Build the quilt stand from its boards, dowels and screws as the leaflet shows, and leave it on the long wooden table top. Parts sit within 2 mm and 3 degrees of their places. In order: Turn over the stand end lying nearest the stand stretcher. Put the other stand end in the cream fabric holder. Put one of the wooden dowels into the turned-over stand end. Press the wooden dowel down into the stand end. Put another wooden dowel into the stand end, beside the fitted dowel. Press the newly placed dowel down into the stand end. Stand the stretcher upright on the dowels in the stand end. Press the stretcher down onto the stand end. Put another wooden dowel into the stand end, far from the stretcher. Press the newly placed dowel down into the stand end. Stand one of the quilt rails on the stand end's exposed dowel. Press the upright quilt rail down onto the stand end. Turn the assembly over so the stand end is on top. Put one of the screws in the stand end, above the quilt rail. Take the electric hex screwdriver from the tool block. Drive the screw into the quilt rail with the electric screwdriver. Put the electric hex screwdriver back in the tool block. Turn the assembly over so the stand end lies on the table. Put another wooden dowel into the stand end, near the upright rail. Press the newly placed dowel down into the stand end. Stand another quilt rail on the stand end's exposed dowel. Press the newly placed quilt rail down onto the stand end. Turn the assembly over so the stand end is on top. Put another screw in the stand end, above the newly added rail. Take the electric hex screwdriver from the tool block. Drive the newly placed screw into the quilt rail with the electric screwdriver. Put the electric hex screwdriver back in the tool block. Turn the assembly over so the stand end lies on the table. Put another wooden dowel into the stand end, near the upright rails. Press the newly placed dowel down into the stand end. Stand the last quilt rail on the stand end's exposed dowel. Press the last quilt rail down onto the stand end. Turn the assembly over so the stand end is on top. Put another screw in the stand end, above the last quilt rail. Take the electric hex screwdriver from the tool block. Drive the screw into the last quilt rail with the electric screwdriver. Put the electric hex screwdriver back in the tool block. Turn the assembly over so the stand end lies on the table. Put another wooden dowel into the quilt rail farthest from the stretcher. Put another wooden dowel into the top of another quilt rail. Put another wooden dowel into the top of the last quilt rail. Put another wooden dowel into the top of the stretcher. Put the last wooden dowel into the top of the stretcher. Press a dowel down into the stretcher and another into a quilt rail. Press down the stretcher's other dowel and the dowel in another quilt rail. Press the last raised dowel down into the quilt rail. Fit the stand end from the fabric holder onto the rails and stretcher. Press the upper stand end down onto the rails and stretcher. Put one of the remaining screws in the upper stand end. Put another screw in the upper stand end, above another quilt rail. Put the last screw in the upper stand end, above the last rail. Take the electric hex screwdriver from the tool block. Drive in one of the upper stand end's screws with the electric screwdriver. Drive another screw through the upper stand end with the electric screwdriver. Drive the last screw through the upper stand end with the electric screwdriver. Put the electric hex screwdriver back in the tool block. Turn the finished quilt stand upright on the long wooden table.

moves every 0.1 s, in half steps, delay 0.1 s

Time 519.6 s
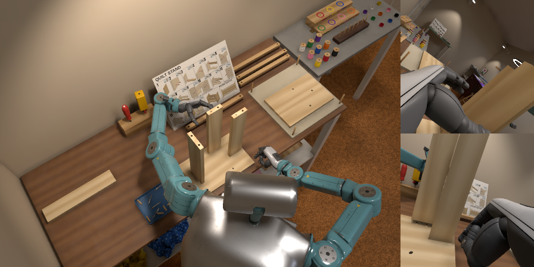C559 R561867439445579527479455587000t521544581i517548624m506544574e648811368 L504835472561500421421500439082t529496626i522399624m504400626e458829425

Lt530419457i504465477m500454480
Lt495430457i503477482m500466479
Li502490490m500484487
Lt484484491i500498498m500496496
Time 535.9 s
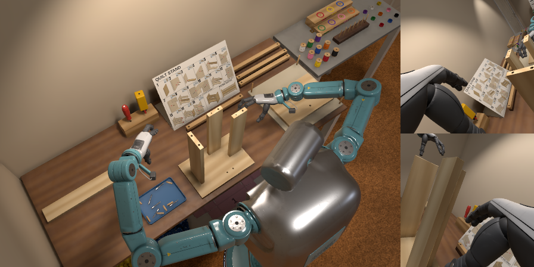C559 R553836476445577468417447516075t515503624i521591625m504595625e667797473 L453786411513591539489540409096t515512623i521395625m504394625e458794315

R505472492533476537500t500514500i500488500m500488500 L404498522514458505500e500496498
R503470492535474539500t500512500i500488500m500488500 L398496517513458507500
R505470492537474539500t500504500i500495500m500488500 L395494509515458511500
R505468492537474539500t500502500i500496500m500495500 L393496503515458513500
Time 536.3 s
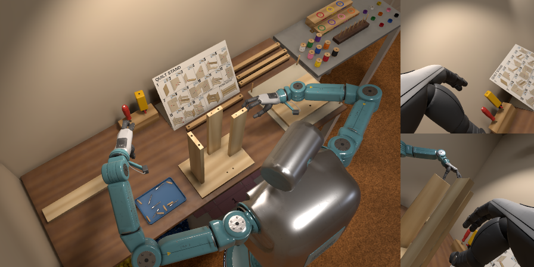C559 R553830475431567475433427487045t515518624i521576625m504580625e669804472 L432786416497587548513548413096t515512623i521395625m504394625e458794315

R503470492537474539500t500502500i500498500m500495500 L394496493513460515500
R503470492537474541500t500505499i500495499m500499499 L395494487513462517500
R503470494537474541500t500499500i500499500m501500500 L395492479512464521500
R503480494537474539500t500504500i500497500m500498500 L398492471510464523500
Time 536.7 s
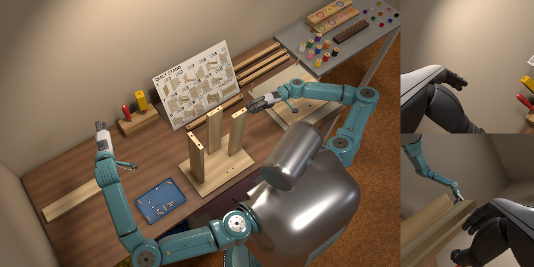C559 R554822473416549476466419453038t515521624i521572625m504575625e666808473 L407784414470580552531560426096t515512623i521395625m504394625e458795315

R501508494537474537500t501517497i500489498m500494499 L401490463510466525500
R501538494537474539500t500500501i500501500m500498500 L403488458508468529500
R500560496537474539500t500495501e453536514 L406488450507468533500
R502574496537474539500t499491501m500502501e447538513 L410486444505470535500
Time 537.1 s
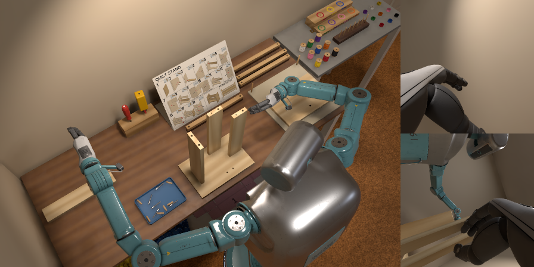C559 R554825472410533472495428431028t516527624i521569625m504572624e658814476 L388782406447570548535569437096t515512623i521395625m504394625e458796314

R501578494537474537500 L417484439501474536500
R501580494537474537500 L421486435499476538500
R500576496537474539500 L428486430494480544500
R500576496537474539500 L436488424488482547500
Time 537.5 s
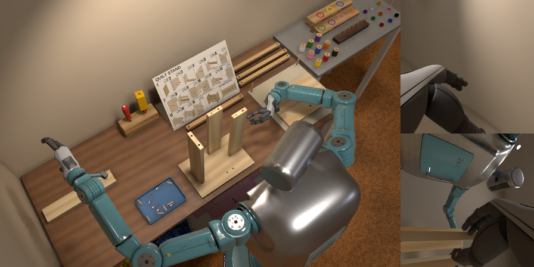C559 R554843470410514459531455416037t515521624i521573625m504573625e646823478 L367778391420549534523579443096t515512623i521395625m504394625e459797312

R498576496537474537500 L445492421482486549500
R498574496535476535500 L455500422476492548500
R498562496529480531500 L466512427470498544500
R498548496524484524500 L476524430465504539500
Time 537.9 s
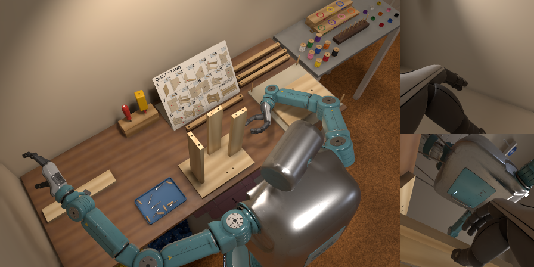C559 R554856469415504448551483416037t515520624i521573625m504573625e632830477 L358776376406526524504574433096t515512623i521395625m504394625e461797307

R498534498519488518500 L488544435459510533500
R500522500511492511500 L497562446454514524500
R500510500506496504500 L509568471456518516500
L520566506463522511500
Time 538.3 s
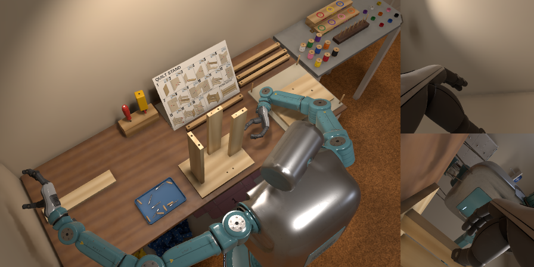C559 R554862469419500441559499419037t515520624i521573625m504573625e627832477 L356785364404512525484550415096t515512623i521395625m504394625e463797303

L528560547473524508500
L534552575479528506500
L540548590481530506500
L545548588483530507500
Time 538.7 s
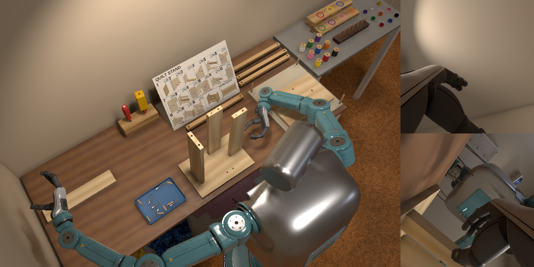C559 R554863469419500441559500419037t515520624i521573625m504573625e628832477 L363799377410512543462530412096t515512623i521395625m504394625e461798307

R500500500 L549548586485532507500
L553548583485532507500
L557548579485532507500
L562548576485534507500
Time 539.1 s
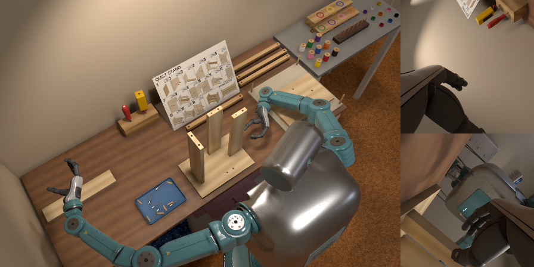C559 R554863469419500441559500419037t515520624i521573625m504573625e628832477 L375809396422514561442518421096t515512623i521395625m504394625e459800312

L564548572485534507500e487502531
L566548570487534507500e489502531
L571546566489536507500e491504533
L575548563489536507500
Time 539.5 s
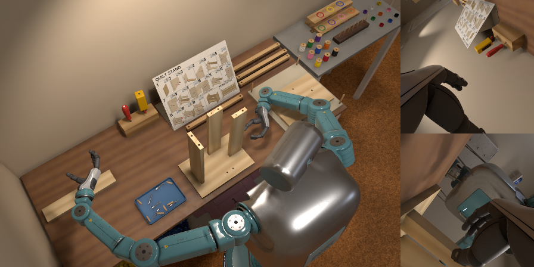C559 R554862469419500441559500419037t515520624i521573625m504573625e628832477 L390819411438516577423508437096t515512623i521395625m504394625e457801319

L577548557489536507500
L580550553489538507500
L580548549489540507500
L583546543489540507500
